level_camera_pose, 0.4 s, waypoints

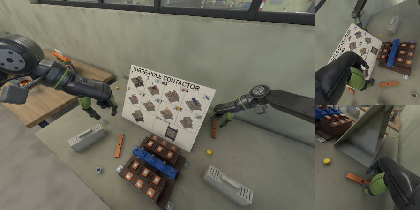R 305 489 365, -12 97 -21, -91 -2 41, 17, tips 15 24 124, 15 69 125, 6 44 74, -10 41 66, -21 39 60. L -168 284 250, 0 100 1, -95 0 -30, 18, tips 15 -24 125, 15 -70 126, 7 -43 74, -10 -40 66, -21 -39 59. Base. Camera 536, 0 70 72, 100 0 0
R576622341488597479409498541017t500500500i500500500m500500500r500500500l500500500 L458571313500600501405500470018t500500500i500500500m500500500r500500500l500500500 B500500500

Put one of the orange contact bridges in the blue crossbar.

R576630341488597479409498541008t501507498i501493498m500500498r500500499l500500499
